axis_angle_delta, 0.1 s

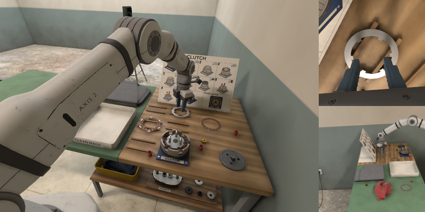R 635 -415 865, 0 -1 -100, -93 -36 0, 38. Base. Camera -28 -242 1333, 82 -7 -57, -7 -100 3

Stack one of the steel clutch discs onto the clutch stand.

position: 0.0 0.1 -0.9
